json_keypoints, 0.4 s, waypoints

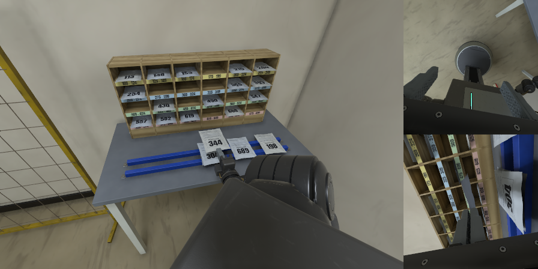R 320 -545 884, 73 -69 1, 1 0 -100, 3. L 300 120 1289, 0 0 -100, 0 -100 0, 110. Base. Head -57 39. Camera 97 -71 1401, 43 -65 -63, -83 -55 0
{"right": {"points": [233.0, -462.8, 883.5, 319.9, -545.4, 895.6, 320.1, -545.5, 872.9]}, "left": {"points": [299.5, 120.1, 1408.9, 299.6, 54.8, 1289.1, 299.5, 184.8, 1288.8]}, "base": [0.0, 0.0, 0.000], "head": [-0.986, 0.680]}

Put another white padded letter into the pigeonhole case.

{"right": {"points": [272.0, -565.6, 991.8, 357.4, -647.9, 1013.1, 358.7, -649.2, 993.2]}, "left": {"points": [299.8, 119.1, 1409.0, 299.9, 53.9, 1289.1, 299.8, 183.9, 1288.9]}, "base": [0.0, -0.2, 0.000]}
